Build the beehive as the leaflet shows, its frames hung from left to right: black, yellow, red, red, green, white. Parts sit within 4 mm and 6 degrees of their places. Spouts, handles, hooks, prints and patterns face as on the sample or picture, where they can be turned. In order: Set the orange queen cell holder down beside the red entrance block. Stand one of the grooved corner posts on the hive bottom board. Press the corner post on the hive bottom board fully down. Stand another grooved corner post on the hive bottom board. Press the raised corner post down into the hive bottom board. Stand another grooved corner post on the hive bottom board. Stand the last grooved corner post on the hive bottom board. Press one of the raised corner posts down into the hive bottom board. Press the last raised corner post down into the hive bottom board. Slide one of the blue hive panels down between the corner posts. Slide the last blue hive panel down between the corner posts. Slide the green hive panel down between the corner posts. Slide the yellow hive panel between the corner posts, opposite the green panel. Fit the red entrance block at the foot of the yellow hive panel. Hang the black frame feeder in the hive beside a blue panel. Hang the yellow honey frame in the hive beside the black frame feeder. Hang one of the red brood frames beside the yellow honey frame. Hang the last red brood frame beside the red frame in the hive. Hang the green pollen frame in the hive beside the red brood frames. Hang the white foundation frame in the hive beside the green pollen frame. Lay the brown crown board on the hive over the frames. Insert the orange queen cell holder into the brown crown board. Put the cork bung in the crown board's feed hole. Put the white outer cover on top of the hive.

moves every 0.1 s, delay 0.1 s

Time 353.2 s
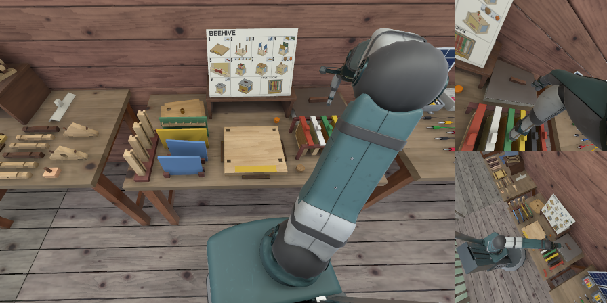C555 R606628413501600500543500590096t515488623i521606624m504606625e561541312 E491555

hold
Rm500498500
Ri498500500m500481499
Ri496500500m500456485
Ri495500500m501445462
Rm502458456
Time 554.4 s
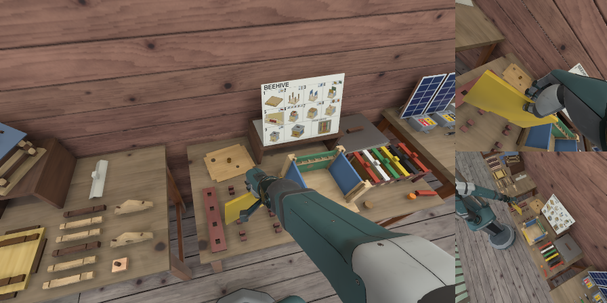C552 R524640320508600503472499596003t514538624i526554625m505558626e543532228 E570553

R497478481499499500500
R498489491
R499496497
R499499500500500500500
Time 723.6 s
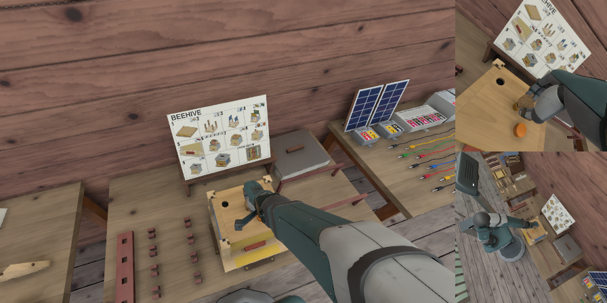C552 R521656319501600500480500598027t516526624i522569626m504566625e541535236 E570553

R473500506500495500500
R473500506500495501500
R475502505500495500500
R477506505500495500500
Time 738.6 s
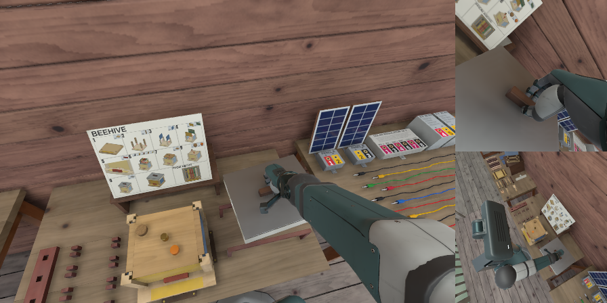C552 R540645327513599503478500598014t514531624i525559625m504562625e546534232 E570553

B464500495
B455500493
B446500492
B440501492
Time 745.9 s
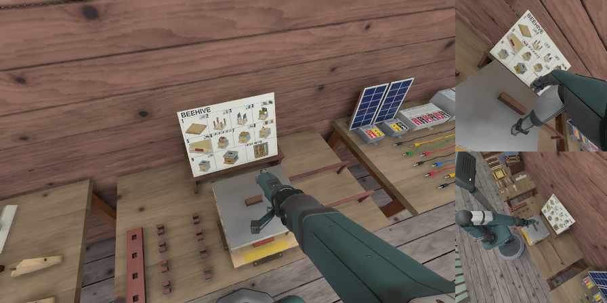C552 R532637316506599510479492597090t515494625i521599626m504599626e546530219 E570553

hold
R500498500
hold
R500500500
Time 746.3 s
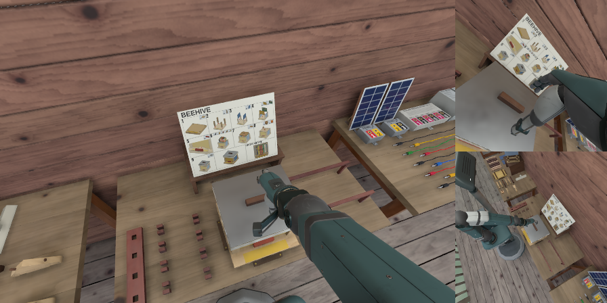C552 R532633314506599509479493597090t515494625i521599626m504599626e546529212 E570553

hold
hold
hold
hold
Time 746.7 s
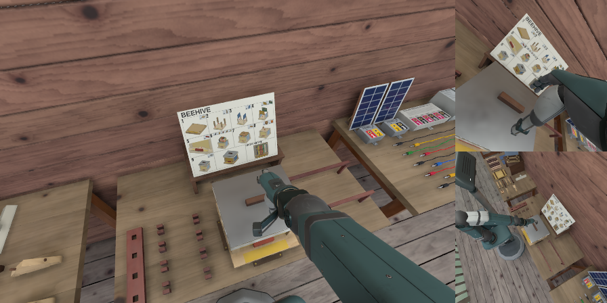C552 R532634314506599509479493597090t515494625i521599626m504599626e546529212 E570553

hold
hold
hold
hold
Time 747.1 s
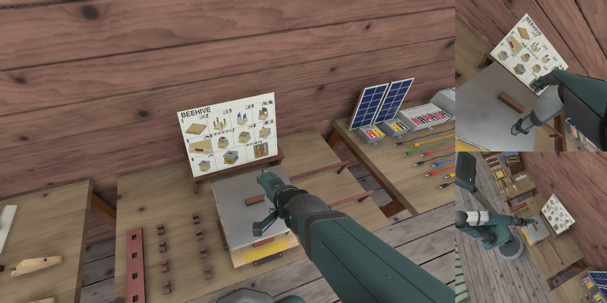C552 R532634314506599509479493597090t515494625i521599626m504599626e546529212 E570553

done
